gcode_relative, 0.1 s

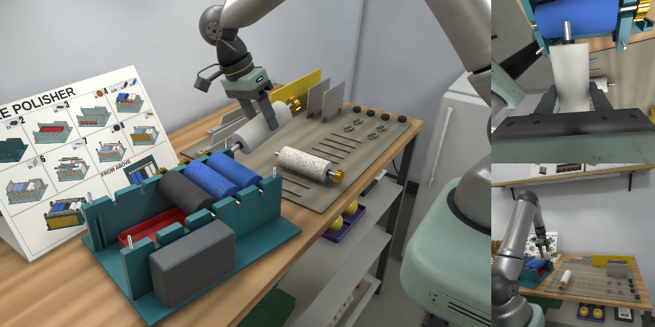R 504 59 1020, -34 -22 -91, 92 -27 -28, 55. Base. Camera 35 725 1408, 53 -67 -52, -79 -61 0

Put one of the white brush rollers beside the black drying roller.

G91 G1 X1.7 Y10.4 Z2.4 A0.3 B1.1 C3.9 S45.4
